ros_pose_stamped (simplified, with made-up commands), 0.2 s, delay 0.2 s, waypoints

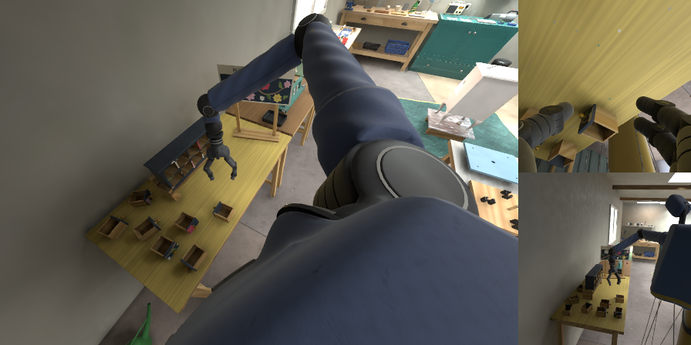R 621 -291 132, -29 23 -93, -59 -81 -1, 83, tips 0 -54 176, 15 52 178, -15 52 178. Base. Camera 111 -60 864, 43 -42 -80, -70 -71 0
pose: {position: {x: 0.6206, y: -0.2913, z: 0.1320}, orientation: {x: -0.934, y: 0.303, z: 0.177, w: 0.065}}
gripper: {position: 0.0829}
thumb: {thumb_x: 0.0000, thumb_y: -0.0537, thumb_z: 0.1763}
index: {index_x: 0.0152, index_y: 0.0516, index_z: 0.1781}
middle: {middle_x: -0.0152, middle_y: 0.0519, middle_z: 0.1780}
base: {forward: 0.0000, left: 0.0000, turn_left: 0.000}

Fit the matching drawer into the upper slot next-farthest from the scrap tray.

pose: {position: {x: 0.5665, y: -0.2304, z: 0.1275}, orientation: {x: -0.981, y: -0.011, z: 0.195, w: 0.002}}
gripper: {position: 0.0834}
thumb: {thumb_x: 0.0000, thumb_y: -0.0539, thumb_z: 0.1763}
index: {index_x: 0.0152, index_y: 0.0519, index_z: 0.1781}
middle: {middle_x: -0.0152, middle_y: 0.0524, middle_z: 0.1780}
base: {forward: 0.0000, left: 0.0001, turn_left: 0.001}
